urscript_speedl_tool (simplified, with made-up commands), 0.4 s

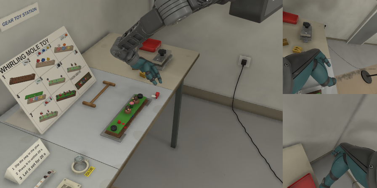R 95 663 1745, -20 95 -25, -13 23 97, 72, tips 15 -12 123, 16 105 124, 6 44 75, -10 40 66. L 79 777 1147, 53 62 -58, -43 -39 -81, 27, tips 15 -18 124, 15 -75 125, 6 -43 74, -10 -40 66. Base. Camera 862, 1 59 80, 100 -1 0

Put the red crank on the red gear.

right: speedl(in_tool([0.000, 0.000, 0.000, 0.00, 0.00, 0.00]), a=5)
right: rq_move(64)
right: set_thumb([0.000, 0.000, 0.000])
right: set_index([0.000, 0.000, 0.000])
right: set_middle([0.000, 0.000, 0.000])
right: set_ring([0.000, 0.000, 0.000])
left: speedl(in_tool([-0.031, -0.022, 0.029, 0.56, -0.20, 0.38]), a=5)
left: rq_move(184)
left: set_thumb([0.000, 0.000, 0.000])
left: set_index([0.000, 0.000, 0.000])
left: set_middle([0.000, 0.000, 0.000])
left: set_ring([0.000, 0.000, 0.000])
set_base([0.000, 0.000, 0.000])
